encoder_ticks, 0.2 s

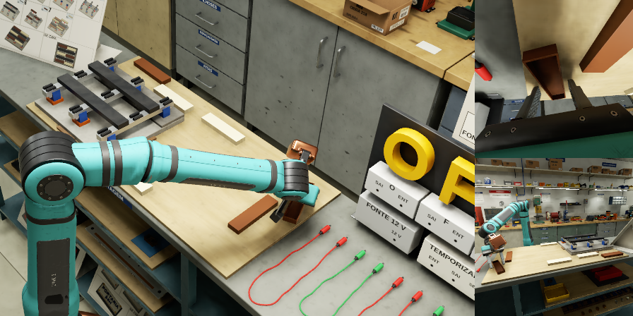R joints 22 1 110 36 49 -69, 722 -159 894, 52 28 -81, -46 89 0, 54. Camera -250 -962 2119, 51 55 -66, 77 -64 5
2299,2061,3301,2462,2611,1262,54

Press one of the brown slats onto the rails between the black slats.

2297,2063,3304,2464,2606,1260,54
